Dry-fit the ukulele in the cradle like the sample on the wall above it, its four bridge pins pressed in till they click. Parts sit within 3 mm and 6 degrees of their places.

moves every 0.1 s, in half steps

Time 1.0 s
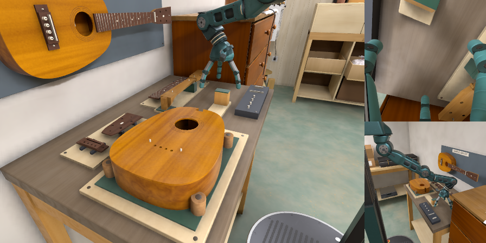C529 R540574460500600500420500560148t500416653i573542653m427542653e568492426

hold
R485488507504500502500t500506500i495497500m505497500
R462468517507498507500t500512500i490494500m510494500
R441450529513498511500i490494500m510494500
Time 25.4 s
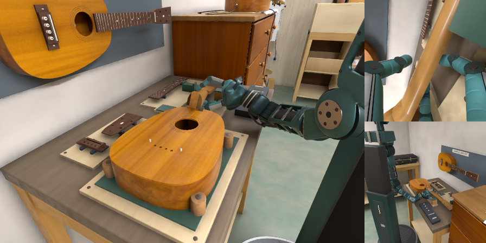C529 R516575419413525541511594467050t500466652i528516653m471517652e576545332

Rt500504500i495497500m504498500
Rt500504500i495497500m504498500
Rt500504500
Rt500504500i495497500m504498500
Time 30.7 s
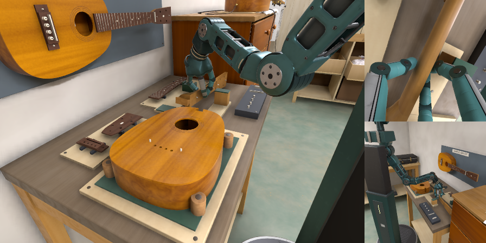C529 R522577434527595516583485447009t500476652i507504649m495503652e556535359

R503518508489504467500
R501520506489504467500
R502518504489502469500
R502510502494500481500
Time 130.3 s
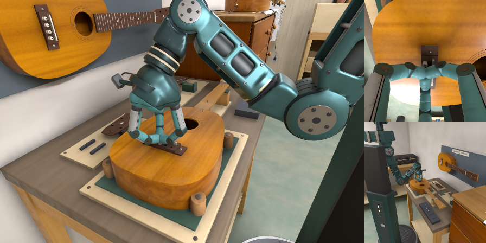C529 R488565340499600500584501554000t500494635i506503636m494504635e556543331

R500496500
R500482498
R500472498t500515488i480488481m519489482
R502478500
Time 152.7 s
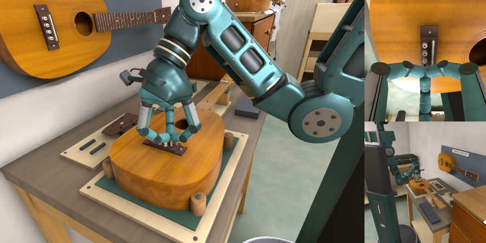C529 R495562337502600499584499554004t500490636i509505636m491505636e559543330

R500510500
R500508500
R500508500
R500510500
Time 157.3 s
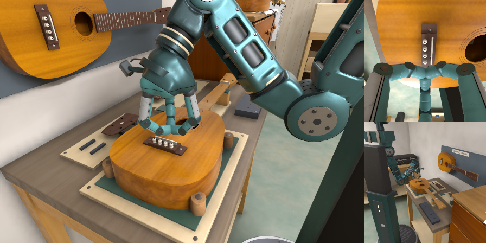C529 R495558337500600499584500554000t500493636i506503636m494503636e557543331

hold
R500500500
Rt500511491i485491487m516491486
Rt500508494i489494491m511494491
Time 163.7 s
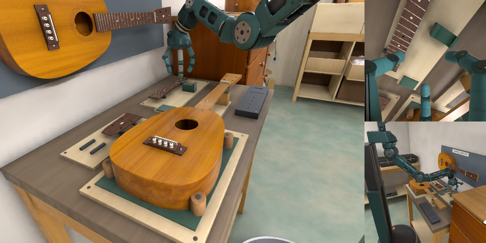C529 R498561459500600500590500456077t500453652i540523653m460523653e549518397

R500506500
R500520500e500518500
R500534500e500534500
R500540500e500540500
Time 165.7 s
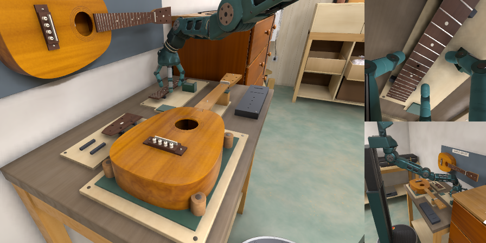C529 R487581468501600500590499456077t500453652i540523653m460523653e539508407

R500520502
R500512500
hold
hold
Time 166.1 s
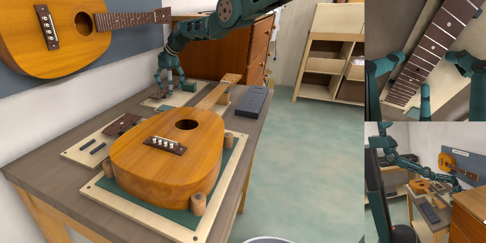C529 R487583468501600500590499456077t500453652i540523653m460523653e539506408

hold
Rt500505500i495497500m504497500
hold
Rt500505500
Rt500505500i495497500m505497500
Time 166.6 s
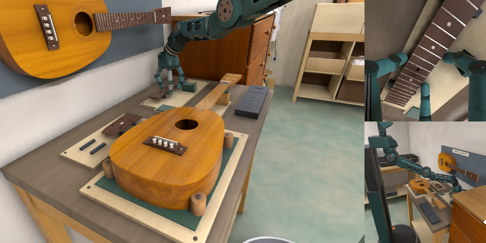C529 R487583468501600500590499456068t500457652i536521653m463521653e539506408

R500500500t500505500i495497500
Rt500505500i495497500m505497500
Rt500505500i495497500m505497500
Rt500499500i500500499m505497500
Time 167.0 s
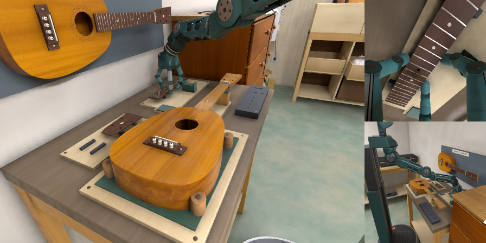C529 R487583468501600500590499456058t500461653i532518653m468519653e539506408

Rt500499500m505497500
Rm505497499
Rt500502499i499499500m502499499
Rt500506498i494497499m505497498
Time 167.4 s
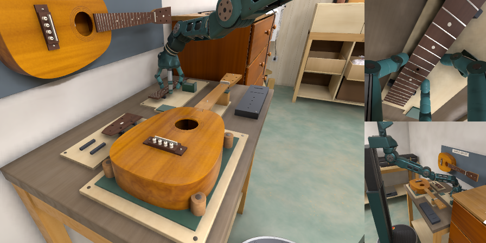C529 R487583468501600500590499456057t500460653i532518652m471517653e539506408

Rt500507498
hold
Rm504497499
Rt500505499
hold
R500492500
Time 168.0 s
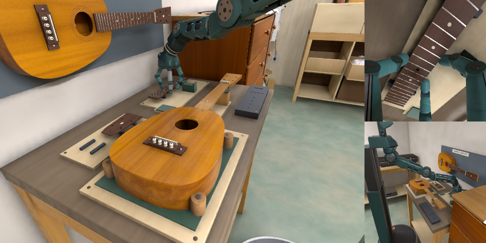C529 R487583468501600500590499456054t500460652i530517652m472516652e539506408

R500478500
R500466500i498498499m503497499
R500458498i498497499m502497499
R505458492i498497499m502497499
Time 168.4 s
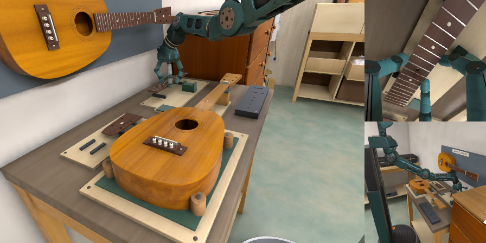C529 R487575468501600500590500456054t500460652i529517652m472516652e540511406

R512466479i498497499m502497499
R519472462i498497499m502496499
R527472442i499497499m502496499
R534468431i499497499m502496499
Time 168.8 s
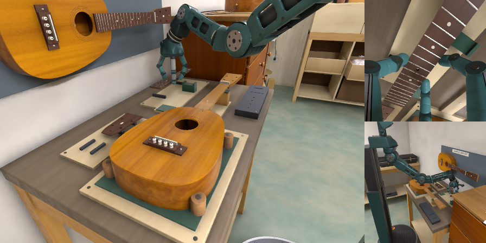C529 R492568458500600500590500456054t500460652i529517651m472516652e544523399

R537464425i499497500m502496499
R539464421i499497500m501496499
R541470417498498498500t500506499i499497500m501496499
R544480414i499497499m501496499
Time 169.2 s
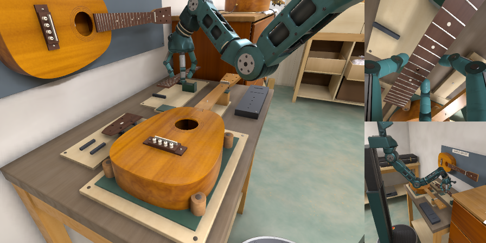C529 R502562440501600501590500457054t500460652i529517652m472516652e550536388

R544490410i499496499m501496499
R547498406i499496499m501496499
R547500404i499496500m501496500
R546500408i499496500m501496500
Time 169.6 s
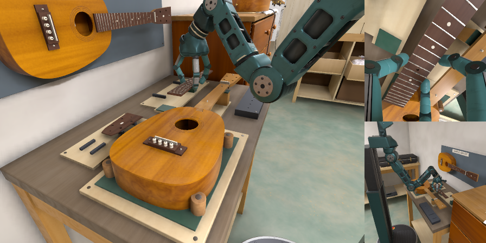C529 R512561419501600500590499457054t500460652i529517652m472516652e558546375

R544500412i499496500m501496500
R541502417i499496499m502496499
R534506429498498498500i499496499m502496499
R527508440i499496499m502496499
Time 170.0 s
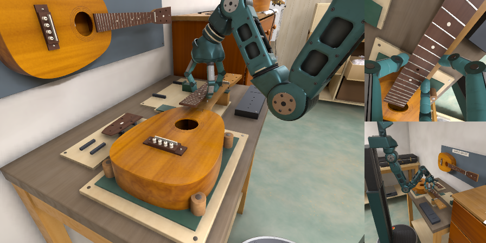C529 R521562402502600500591499457054t500460652i529517652m472516652e566552363

R520508456i499496499m502496499
R514506473i499497499m502496499
R507502489i499497499m502496499
Ri499497499m501496499
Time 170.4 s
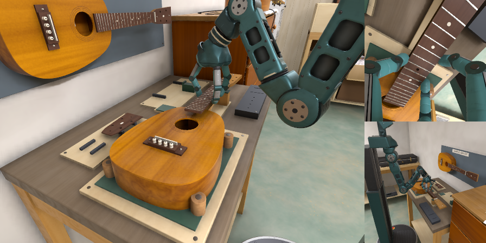C529 R524563397502600500591498458054t500460652i529517652m472516652e570553357

Ri499496499m501496499
Ri499496499m501496499
Ri499497500m502496500
Ri500497500m502496500
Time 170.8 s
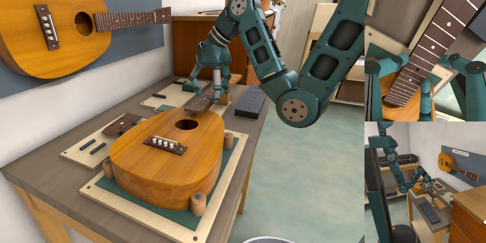C529 R523563397502600500591498458054t500460652i529517652m472516652e569553358

R500502500i500497500m502496499
R500506500502500502500i499496499m502496499
R500510500504502502500i499496499m502496499
R500508500i499496499m501496499
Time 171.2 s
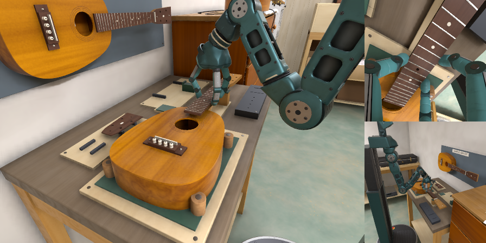C529 R523564397501600501590500457054t500460652i529517652m472516652e571554356

R500506498i499496499m501496499
R500506500i500496500m501496499
R500506502i500497500m502496499
R500504502i500497500m502496499
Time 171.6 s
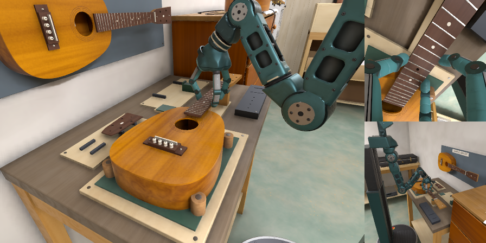C529 R523566397501600501590500457054t500460652i530517652m472516652e572554355

R500504500i499496499m501496499
R500504500i499496499m501496499
R500504500i499496499m501496499
Ri500496499m502496499
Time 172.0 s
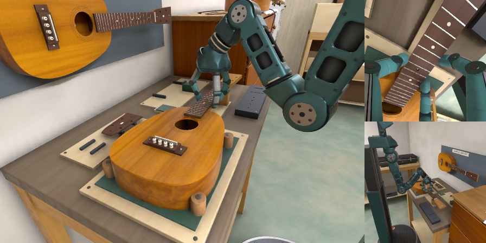C529 R523567397501600501590500457054t500460652i529517652m472516652e572554355

Ri500496499m502496499
Ri500496500m502496500
Ri500496500m501496500
Ri499496500m501496500
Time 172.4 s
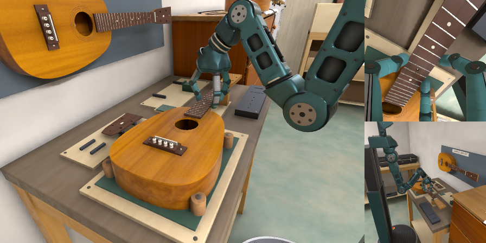C529 R523567397501600501590500457054t500460652i529517652m472516652e572554355

Ri499496499m502496499
Rt500503499i500498499m501498499
Rt500501500i500499500m500499500
R500498500t500499500i501501500m499500500
R500496500t500499500i502501500m498501500
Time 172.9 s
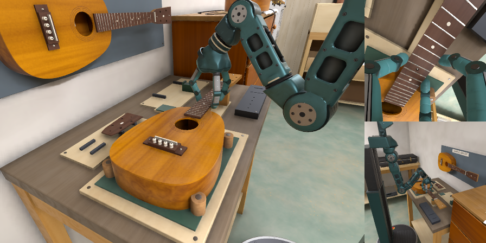C529 R523566397501600501590500457056t500459653i530517652m472516652e572554355

Rt500498500i502501500m498501500
R500496500t500498500i503502500m497502500
R500492500t500493500i508505500m491505500
R498480500t500489500i512507501m486508500
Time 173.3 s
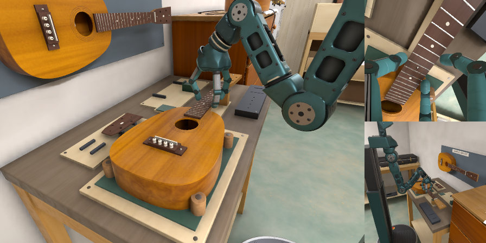C529 R523565397501600501590500457063t500456653i533519652m468519652e572554355

R488474499500498500500t500492500
R466478501500492500500t500497500
R440486503500488500500i503502500
R417492505498484500500
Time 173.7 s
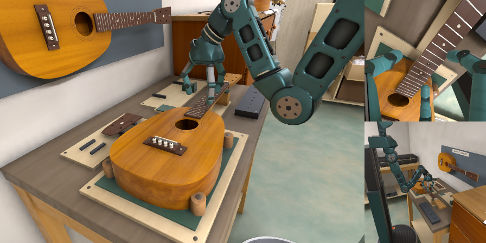C529 R516561398501600501592500462084t500448653i543525653m456525652e565552360

R403498505498482500500
R399500503500480500500
R401500503500480502500
R403504503500480502500
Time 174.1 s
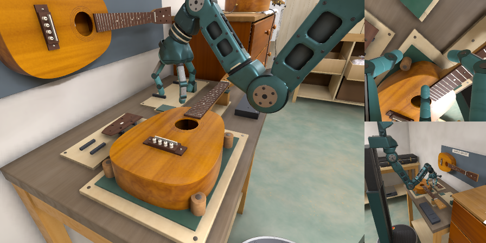C529 R495560398501600501597499475085t500449653i544525653m456525652e551546366

R405514504500480502500
R411530504500480502500
R417544505500482502500
R421552503500482502500
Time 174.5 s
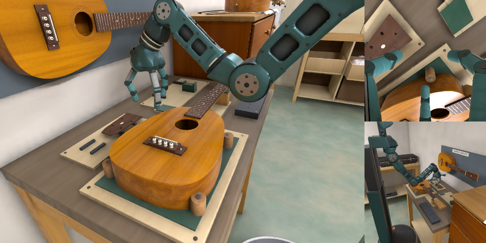C529 R475566399501600500600499490085t500449653i544525653m456525652e541541368

R427548504500482502500
R431536504500484502500
R439524505500488504500
R453514504500490504500
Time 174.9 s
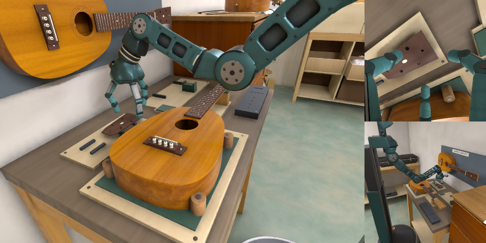C529 R459574400501600500600499502085t500449653i544525653m456525652e533534370

R472508502
R488502501
hold
hold
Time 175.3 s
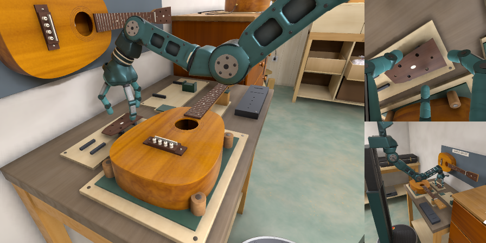C529 R455575400500600500600500505085t500449653i544525653m456525652e530532371

R502502500500498500500
hold
hold
hold
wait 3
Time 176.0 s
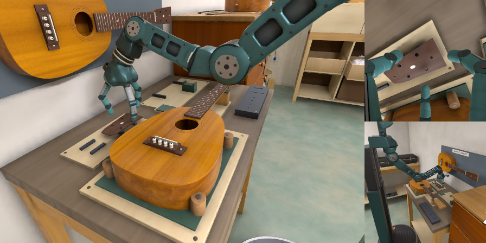C529 R456575400500600500600500505085t500449653i544525653m456525652e530532371

hold
R500510500
R500522500
R500526500502502500500
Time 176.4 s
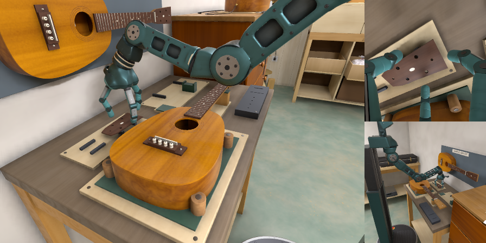C529 R456579400500600500600500505085t500449653i544525653m456525652e531532371

R500524502
R500520500500500500500
R500516500
R500510500
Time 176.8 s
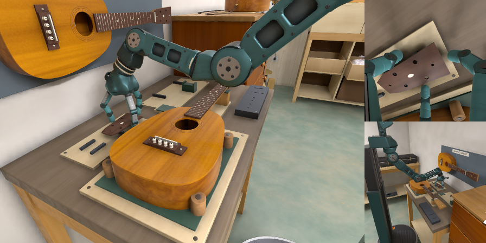C529 R455583400500600500600500505085t500449653i544525653m456525652e531533371

hold
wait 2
Rt500505500i496498500m504497500
hold
Rt500505500i496498500
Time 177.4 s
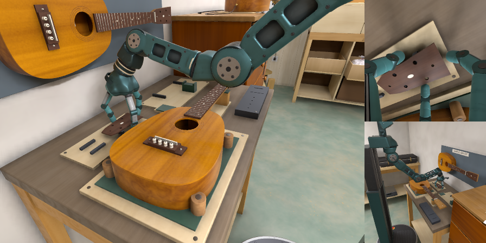C529 R456583400500600500600500505078t500453653i541524653m459524652e531533371

Rt500505500i496497500m504498500
Rt500505500i496497500m504498500
Rt500505500i496497500m504498500
Rt500505500i495497500m504498500
Rt500500499m499500500
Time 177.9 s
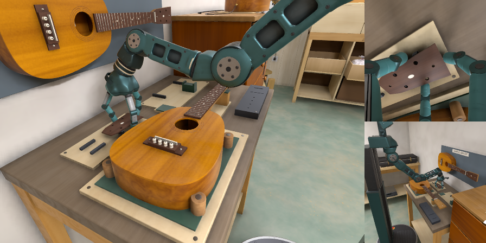C529 R456583400500600500600500505069t500457653i537521653m462522653e531533371

Rt500503499i497498499m504498499
Rt500504499i496498499m505497499
Ri498499499
hold
Rm505497499
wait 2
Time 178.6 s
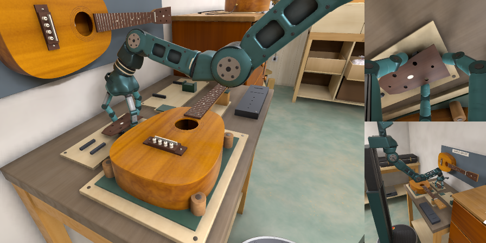C529 R456583400500600500600500505068t500458652i536521652m462522652e531533371

R500484500
R502470502
R509468507
R521470512
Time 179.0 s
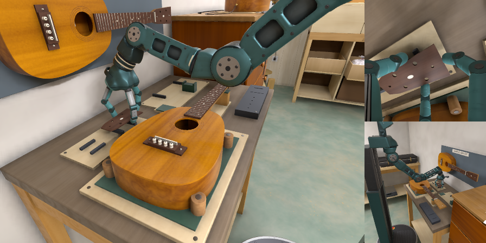C529 R456578401500600500600500505068t500458652i536521652m462522652e531533371

R540476524
R559480537
R570480544
R574474545
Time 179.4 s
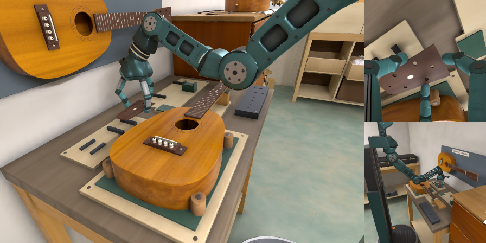C529 R468573408500600500600500505068t500458652i536521652m462522652e538536374

R572466545
R571460542
R570460544
R572466545m504496500
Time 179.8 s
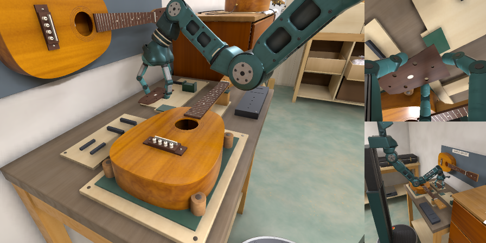C529 R484565417500600500600500505068t500458652i536521652m462522652e545538379

R578478549m504496500
R584492552m504496499
R588498554m504496499
R588498554m504496499
